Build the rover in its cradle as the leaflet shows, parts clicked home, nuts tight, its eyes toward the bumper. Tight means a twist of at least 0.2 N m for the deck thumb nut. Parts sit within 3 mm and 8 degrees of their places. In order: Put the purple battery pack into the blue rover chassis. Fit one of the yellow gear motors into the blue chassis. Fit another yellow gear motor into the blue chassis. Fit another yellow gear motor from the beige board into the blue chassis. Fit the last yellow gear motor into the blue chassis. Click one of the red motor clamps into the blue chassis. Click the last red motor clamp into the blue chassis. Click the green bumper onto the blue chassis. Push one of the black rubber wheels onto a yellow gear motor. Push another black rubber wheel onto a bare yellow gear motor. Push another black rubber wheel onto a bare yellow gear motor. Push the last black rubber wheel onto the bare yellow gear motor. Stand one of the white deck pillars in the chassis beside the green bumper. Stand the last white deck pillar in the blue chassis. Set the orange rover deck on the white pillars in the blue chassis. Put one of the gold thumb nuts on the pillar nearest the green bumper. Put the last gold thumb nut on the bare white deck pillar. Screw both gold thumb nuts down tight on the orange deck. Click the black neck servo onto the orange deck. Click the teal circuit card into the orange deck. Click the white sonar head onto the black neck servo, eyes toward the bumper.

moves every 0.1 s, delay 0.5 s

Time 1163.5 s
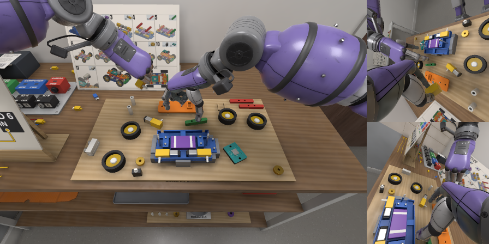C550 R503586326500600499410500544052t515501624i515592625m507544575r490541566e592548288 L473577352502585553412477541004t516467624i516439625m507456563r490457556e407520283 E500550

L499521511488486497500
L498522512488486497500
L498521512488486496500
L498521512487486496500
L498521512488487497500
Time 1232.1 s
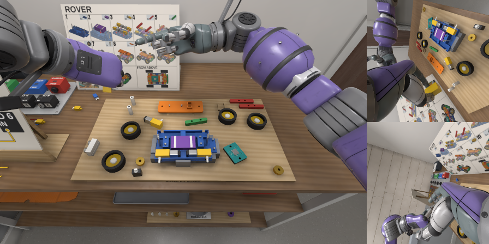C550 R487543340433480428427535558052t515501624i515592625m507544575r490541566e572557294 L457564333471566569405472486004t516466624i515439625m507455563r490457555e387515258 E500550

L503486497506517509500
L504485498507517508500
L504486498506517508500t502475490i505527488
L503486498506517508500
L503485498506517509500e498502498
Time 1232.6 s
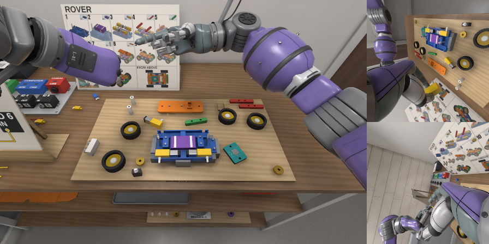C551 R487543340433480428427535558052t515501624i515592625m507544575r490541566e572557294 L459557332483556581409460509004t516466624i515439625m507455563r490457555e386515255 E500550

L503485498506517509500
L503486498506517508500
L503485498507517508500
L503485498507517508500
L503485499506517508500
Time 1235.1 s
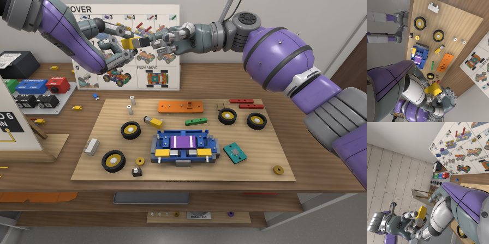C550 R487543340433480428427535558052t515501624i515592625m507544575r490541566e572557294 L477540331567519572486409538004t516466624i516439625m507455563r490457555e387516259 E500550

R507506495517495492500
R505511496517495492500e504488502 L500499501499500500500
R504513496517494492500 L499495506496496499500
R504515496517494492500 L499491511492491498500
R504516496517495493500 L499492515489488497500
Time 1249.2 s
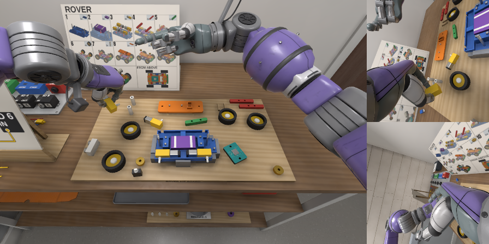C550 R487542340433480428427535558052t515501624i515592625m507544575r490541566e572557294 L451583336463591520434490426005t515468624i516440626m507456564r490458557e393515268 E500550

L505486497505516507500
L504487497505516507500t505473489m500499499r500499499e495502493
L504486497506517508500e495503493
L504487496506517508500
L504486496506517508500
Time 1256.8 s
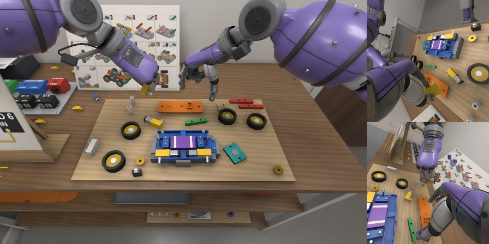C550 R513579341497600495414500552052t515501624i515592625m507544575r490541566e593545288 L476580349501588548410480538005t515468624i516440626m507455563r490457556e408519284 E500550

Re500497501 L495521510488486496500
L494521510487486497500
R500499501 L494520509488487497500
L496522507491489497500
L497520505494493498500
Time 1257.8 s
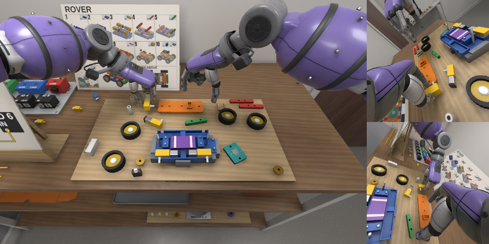C551 R514580341500600500414500550052t515501624i515592625m507544575r490541566e595544287 L472603356500600503400501494005t515468624i516440626m507455563r490457556e420534292 E500550

L501489498500497500500
L502480496500492500500
L503478494500487500500
L503481492500483500500e481476489
L499487490500481499500e480473486
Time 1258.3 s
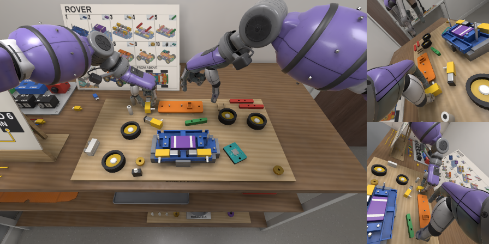C551 R514580341500600500414500550052t515501624i515592625m507544575r490541566e595544287 L472606357501600500400501491005t515468624i516440626m507455563r490457556e421536293 E500550

L494490490500480499500e481474485
L489493490500480499500
L486495490500480500500e484481485
L484497490500480500500e483484483
L483497490500480500500e484486483
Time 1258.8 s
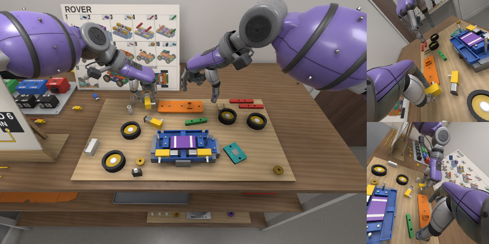C550 R514580341500600500414500550052t515501624i515592625m507544575r490541566e595544287 L473597354501600500404501471005t515468624i516440626m507455563r490457556e413525288 E500550

L482499489500480500500e486490485
L482498490500480499500e487490485
L482499491500480499500e486497485
L483501492500480500500e484507485
L483504493500480500500t504473489i505529487e483515485
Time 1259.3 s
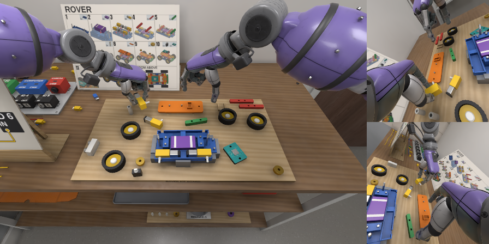C550 R514580341500600500414500550052t515501624i515592625m507544575r490541566e595544287 L466594349501600501421502438005t515468624i516440626m507455563r490457556e404516280 E500550

L483506494500479500500e484523487
L482508495500479500500e486522488
L482509496500480500500
L482511496500480500500
L484510496500480500500
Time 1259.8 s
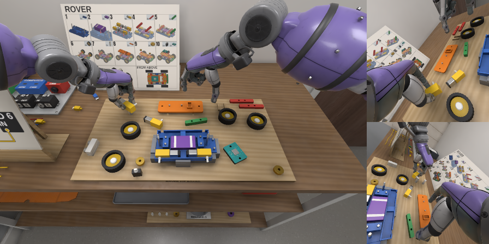C551 R514579341500600500414500550052t515501624i515592625m507544575r490541566e595544287 L457594344502600502448503415005t515468624i516440626m507455563r490457556e396516272 E500550

L483511496500480500500
L484511496500481500500
L487515496500485500500
L492515498500490500500
L496510499
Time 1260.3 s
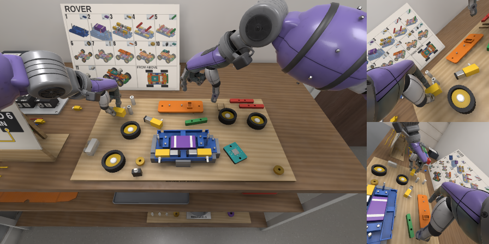C551 R514579341500600500414500550052t515501624i515592625m507544575r490541566e595544287 L448598341501600502482502402005t516468624i516440626m507455563r490457556e391524267 E500550

L499504500
hold
hold
L500501500
L500502500
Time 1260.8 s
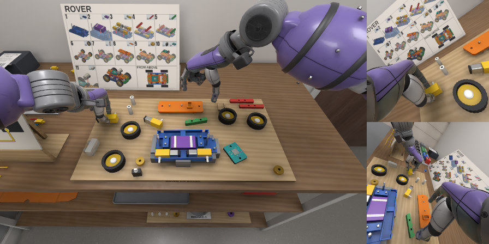C551 R514579341500600500414500550052t515501624i515592625m507544575r490541566e595544287 L442605339501600502508502400005t516468624i516440626m507455563r490457556e391529267 E500550

L500504500
L500504500500501501500
L501503500
hold
L500500500
hold
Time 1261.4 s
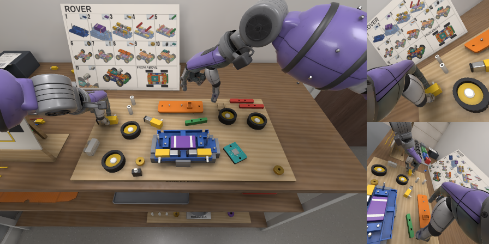C551 R514579341500600500414500550052t515501624i515592625m507544575r490541566e595544287 L441606339501600502508502400005t516468624i516440626m507455563r490457556e391529267 E500550

hold
R499495501495502502500 Lt501486496i502515495
R497490501490503505500 Lt499500500i500501500
R496486502486504507500 Lt500501500i500499500
R496486502484504508500 L500500500t500501500i500499500
R496484503483504508500 Lt500501499i500498499
R495484502483504508500 L500499500t500502500i500498500
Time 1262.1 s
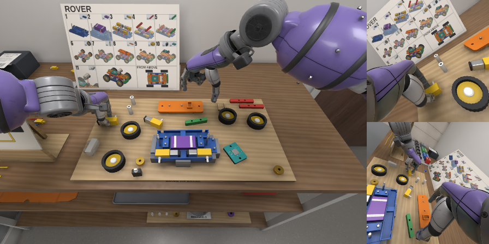C550 R514579341500600499414500551052t515501624i515592625m507544575r490541566e594544288 L442607339500600502507502400005t516468624i516440626m507455563r490457556e391529267 E500550

R496484502484504508500 L500498500t500507499i499492499m500502503r500502504
R497484502484505509500 L500496500t500506500i499494500m500501504r500503506
R498484502483505508500 L500493500t500503500m500501508r500502507
R497485502483504508500 L500491500499500500500m500501507r500501506e500491500
R497486502484504508500e491497505 L500490499i500501500m500500504r500500504e500492500
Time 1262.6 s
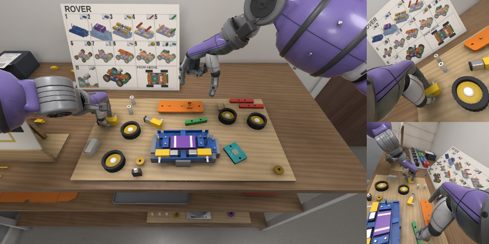C551 R511572341486595473417504556052t515501624i515592625m507544575r490541566e589543291 L441607339500600502508502400010t515471624i516437626m507455563r490457556e391529267 E500550

R497486501484504508500 L501490500499501500500i500500499m500500502r500500503
R498485501484505508500 L501491500m500500502
R497486501483505508500 L500493500499500500500i500499500
R497486501483504508500 L500495500499500500500m499500502
R497486501483504508500
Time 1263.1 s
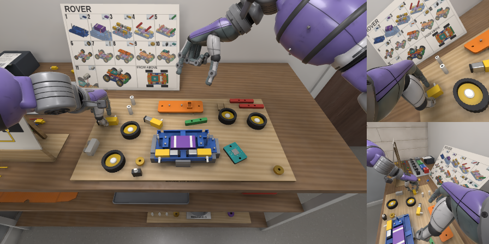C551 R509563340470580448421509561052t515501624i515592625m507544575r490541566e584542294 L441603339500600502508502400017t515476624i515431626m507457571r490460564e391526267 E500550

R497486501483505509500
R498486501484505508500 Li500501500m500500501
R497486501484504508500
R497487500483504508500
R497487500483504508500
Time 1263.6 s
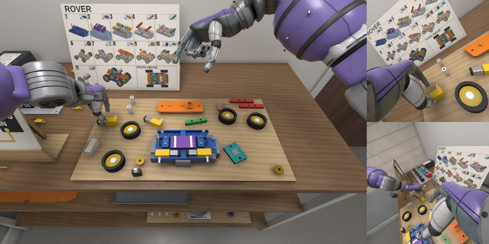C551 R507554340455557431424517563052t515501624i515592625m507544575r490541566e580543295 L442600339500600500507500400017t515475624i515430625m506457573r490459566e391525266 E500550

R497487500484504508500
R496487499484504509500e503506497
R496488499483505509500
R495491499483505508500
R493496499484504508500
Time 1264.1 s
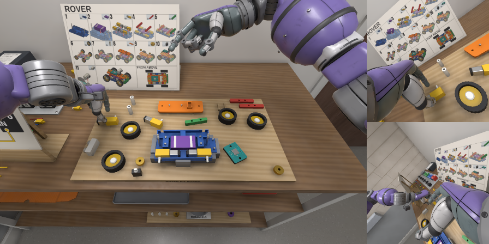C550 R505547340444530423426524563052t515501624i515592625m507544575r490541566e578545296 L442600339500600500507500400017t515475624i515430626m506457574r490459566e391525267 E500550

R492502499486504507500
R492506499489503506500
R495504499494502503500
hold
R500500500
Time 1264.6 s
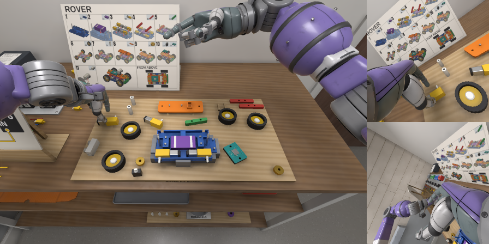C550 R503539340436497424427532560052t515501624i515592625m507544575r490541566e579549294 L442600339500600500507500400017t515475624i515430626m506457574r490459566e391525267 E500550

hold
L500501500
L499507500500499500500
L499514500t500498500i500503500
L500517500t500496500i500506500
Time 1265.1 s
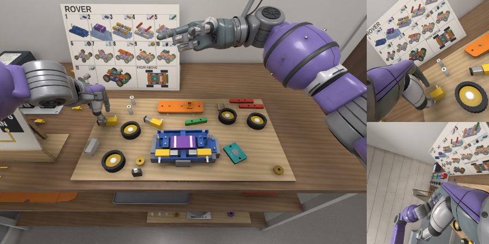C550 R500540340433480428427535558052t515501624i515592625m507544575r490541566e579555292 L442600339500600500507500400017t515475624i515430626m506457574r490459566e391525267 E500550

L500515500
L500509500t499496500i500506500
Lt499497500i500506500
Lt500497500i501506500
Lt500497500
Lt501491498i502510497m500500499r500500499
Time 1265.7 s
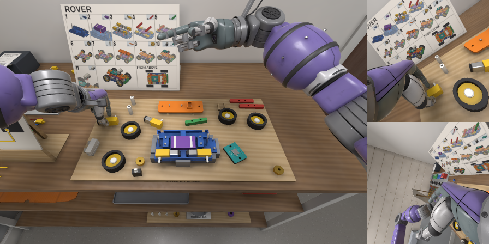C551 R500540340433481428427535558052t515501624i515592625m507544575r490541566e579555292 L442606339500600500508500400013t515473624i515434626m506457574r490459566e391528268 E500550

Lt502481494i503520492m500500497r500500497
R498501500 L500499500t503472489i505527487
R486502502 L501490499500503501500m500500497r500500497
R473504504 L503481499500507503500t503472488i505527487m500500497r500500497
R469505501e485500505 L505479499499511506500m500500497e501486500
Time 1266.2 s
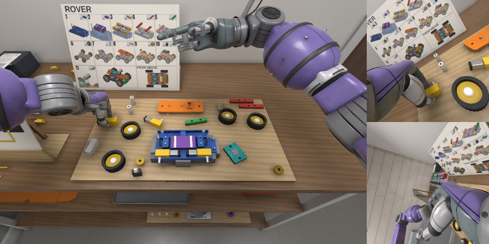C551 R500540340433481428427535558052t515501624i515592625m507544575r490541566e579555292 L442607339500600500508500400007t515470624i516440626m506457574r490459566e391529268 E500550

R475506497e488503503 L508483498499515508500t503472489m500500497r500500497e503485502
R486505497e493504500 L510485497499518508500
L509485497499518508500t504472489m500500497r500499497
L508486497499518509500
L508486497499518509500
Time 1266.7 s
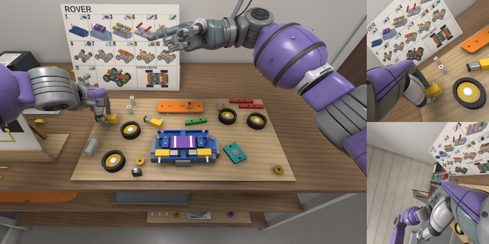C550 R491541340433481428427535558052t515501624i515592625m507544575r490541566e574555294 L443601339496600500498500400005t515469624i516441625m506457569r490459561e391525267 E500550

L509485497499518508500t505472489m500500497r500499498
L508486497500518508500
L508485497501518509500
L507485496503518509500m500499499r500499499e500496498
L507485496504518508500e498498496
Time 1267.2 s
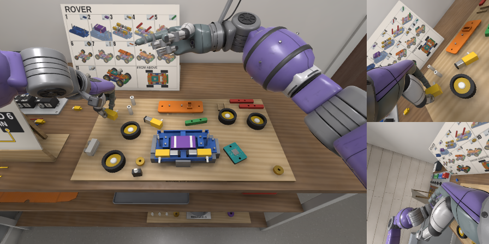C551 R487543340433481428427535558052t515501624i515592625m507544575r490541566e572556294 L446594338482598502470497405005t514469624i517441626m506456566r490458558e392521268 E500550

L506486496505517508500e498498496
L506485497506516508500
L505485496506516508500
L505485496506517508500
L505486496506517508500
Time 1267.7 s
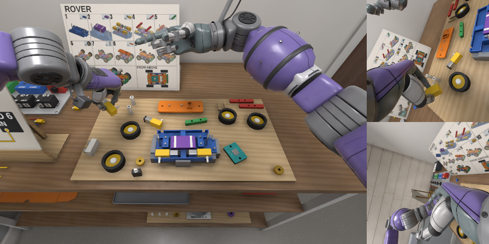C551 R487542340433481428427535558052t515501624i515592625m507544575r490541566e572556294 L450585336468594515439492421005t515469624i517441625m506456563r490457555e392516267 E500550

L506485497506517508500e495503494
L506486497506517508500e495503494
L504486496506517509500t506472489e497499494
L504486496506517509500e497495493
L505486496506517508500e497496493
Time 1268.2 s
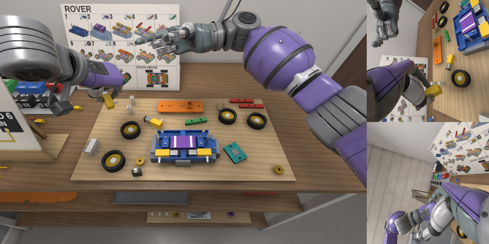C550 R487542340433481428427535558052t515501624i515592625m507544575r490541566e572556294 L453577335462586535420489442005t515469624i517441625m506455563r490457555e391514264 E500550

L505486497506517508500e495502493
L504486496506517508500e495505493
R500500500 L503487497505516508500e497500494
L502491499503510505500
hold
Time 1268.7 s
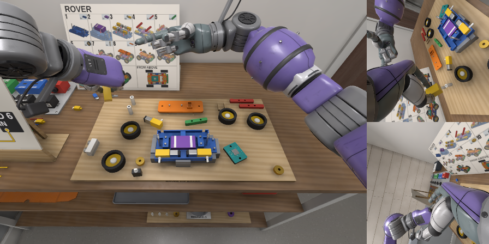C551 R487542340433481428427535558052t515501624i515592625m507544575r490541566e572556294 L455570334464574556408480467006t516469624i517441625m506455563r490457555e389514261 E500550

L501499500
hold
L500499499501501500500
L501494498503507503500
L503489497505513506500
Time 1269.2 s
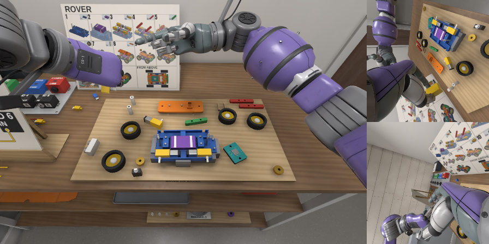C550 R487542340433481428427535558052t515501624i515592625m507544575r490541566e572556294 L457564333470566568405472486006t517469624i517441625m506455563r490457555e388514259 E500550

L504486497506516508500e497503495
L504486497506517509500e496505495
L503486497506517509500e498500495
L504485498506517508500e498498495
L504485498506517508500e497500495
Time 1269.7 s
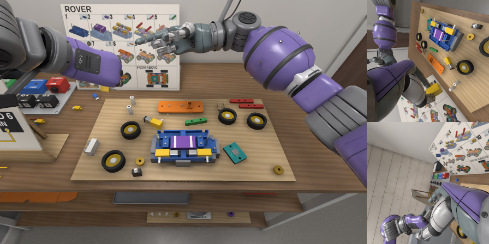C551 R487542340433481428427535558052t515501624i515592625m507544575r490541566e572556294 L458562333474563574405469493006t517469624i517441625m506455563r490457555e387514257 E500550

L503486498506517508500e497504496
L503486498506517508500
L503486498506517509500
L503485498506517509500
L503485498506517508500
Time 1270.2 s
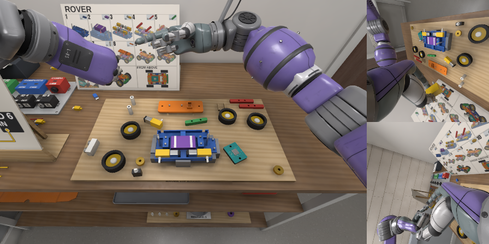C550 R487542340433481428427535559052t515501624i515592625m507544575r490541566e572556294 L460554332488552585412455515006t517469624i517441625m506455563r490457555e386514255 E500550

L503485498506517508500
L503486498506517508500
L503485499507517509500
L504486499506517509500
L504486499506517508500
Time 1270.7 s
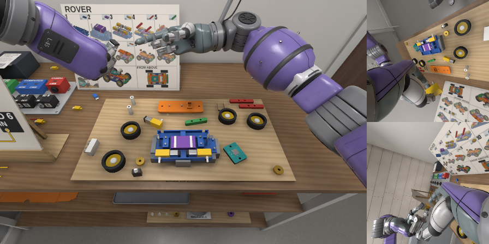C551 R487543340433481428427535558052t515501624i515592625m507544575r490541566e572556294 L463546331508542590428440534006t517469624i517441625m506455563r490457555e385515253 E500550

L504488499507517508500
L505493498508517507500
L507497497509517506500e501498500
L508502497509516505500
L509506497510516505500
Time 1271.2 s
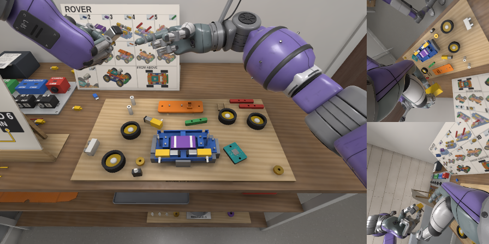C551 R487542340433481428427535558052t515501624i515592625m507544575r490541566e572556294 L466538330533534588453425547005t517469624i517441625m506455563r490457555e385513254 E500550

L510509497510516504500
L511509498510515503500
L513508505507511502500
L515507511504506501500t502472489i504527488
L511505510501502501500
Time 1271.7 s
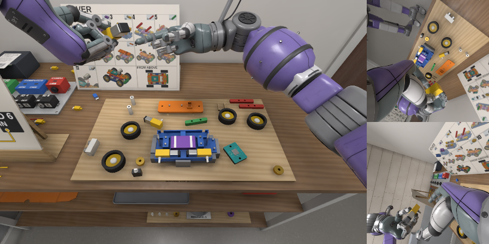C550 R487542340433481428427535558052t515501624i515592625m507544575r490541566e572556294 L469536328553527581474415545005t517469624i517441625m506455563r490457555e386513254 E500550

hold
hold
hold
R504496497505498498500
R508493495511496495500
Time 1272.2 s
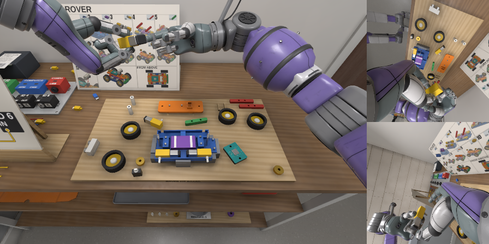C551 R487543340433481428427535558052t515501624i515592625m507544575r490541566e572556294 L477540330567520572486409538005t516468624i516441626m506455563r490457555e387515259 E500550

R509494494515496493500
R508499493516495493500
R507506494517495493500
R505511496517495492500 L500499501
R504514496517495492500 L500495506496496499500
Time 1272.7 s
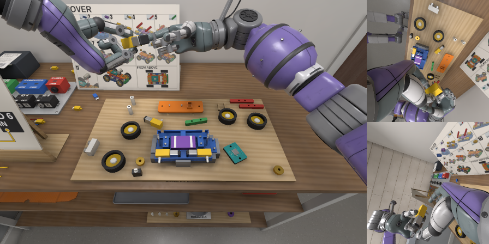C551 R489541339435488425426533559052t515501624i515592625m507544575r490541566e573554295 L477540331567520572486409538005t516468624i516441626m506455563r490457555e388515259 E500550

R503515496517495492500 L499491511492491497500
R503516496518495492500e505492500 L499491515489487496500
R504516496517495492500 L499495515487486497500
R504516495517495492500 L499502513487486497500
R504516495517495492500 L500510511487486496500e508493509
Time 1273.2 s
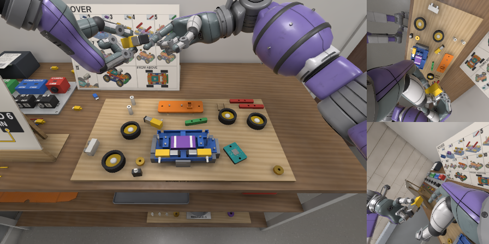C550 R493546336442520421425525561052t515501624i515592625m507544575r490541566e575549296 L477540331565521573485409540005t516468624i516441626m506455563r490457555e388515260 E500550

R503515495517495493500 L500516509487486496500
R503516495518495493500 L500519508487486496500
R503517495517495492500 L500521507487486496500
R503516495517495492500 L500522508487486496500
R503515495517495492500 L500522508487486496500
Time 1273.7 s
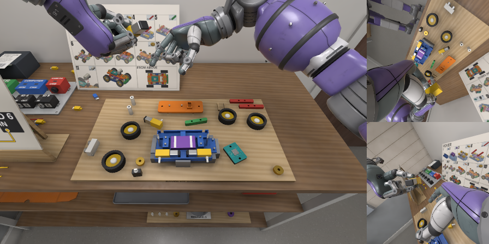C551 R495556334454551427422516561052t515501624i515592625m507544575r490541566e578546295 L476540339549534580468421553005t516468624i516441626m506455563r490457555e393510265 E500550

R503516494517495492500 L500521508487486497500
R503517494517495492500e511497496 L500521507487486497500e509499510
R504517494517495493500e511497496 L500521508487486496500e509500510
R504517494517495493500 L500521508487486496500e509501510
R504517493517495492500 L500521509487486496500
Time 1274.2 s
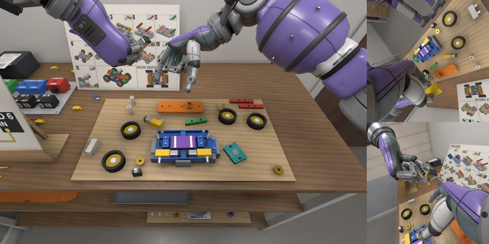C551 R497564332467575442419509558052t515501624i515592625m507544575r490541566e581546294 L475550343533549581451436559005t516468624i516441626m506455563r490457555e396511270 E500550

R504517493517495492500 L500521508488486496500
R504517493517495493500 L500521508488486496500
R505517492517495493500 L500522509487486496500
R505517492516495493500 L500521510487486496500
R504518494513496494500 L500521509487486496500t501473489i505528487
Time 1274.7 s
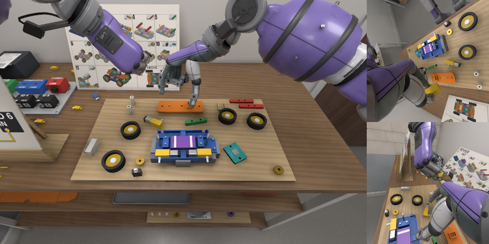C551 R500575329485594469414503552052t515501624i515592625m507544575r490541566e588545291 L474563347515568572430456556005t516468624i516441626m506455563r490457555e401512276 E500550

R502519495509497496500 L499522509487486497500
R501513498 L499522509487486497500e512508511
L499521509488486496500e511508510
R500500500 L499522509487486496500e512510510
L499522510487486496500t505473489
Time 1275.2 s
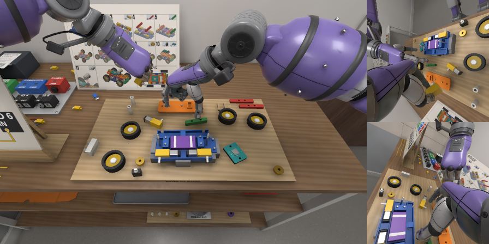C550 R502584327498600496410500545052t515501624i515592625m507544575r490541566e592546288 L474575351505582556414474545005t516468624i516441626m506455563r490457555e406516282 E500550

R500500500 L499521511487486496500
L499521512487486496500
L498521512488486496500t507473489
L498521512488486497500
L498520513488487497500
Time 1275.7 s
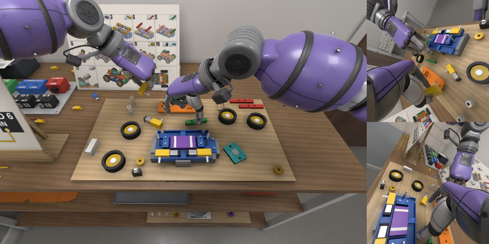C550 R503587326500600500410500543052t515501624i515592625m507544575r490541566e593548288 L473587355499594535404489526005t513468624i517440626m506455563r490457555e413522288 E500550

L499520513488487496500
L499521510491490497500
L499521506494493498500
L499513502
hold
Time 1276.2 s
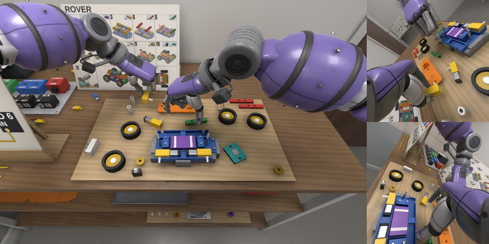C550 R503587326500600500410500544052t515501624i515592625m507544575r490541566e593548288 L472598361499599512400499502005t514468624i517441626m506455563r490457555e422531294 E500550

hold
L500500501500499501500
L500500501t507473489
L501500500500500500500
L501498499500500500500
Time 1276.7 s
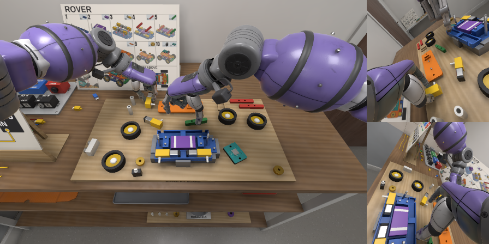C551 R503587326500600500410500544052t515501624i515592625m507544575r490541566e593548288 L472606363502600502400502491005t514468624i517441626m506455563r490457555e428539296 E500550

L502489498500497500500
L503479497500493500500
L506476493500487499500
L508478490500482499500
L506483487500480499500
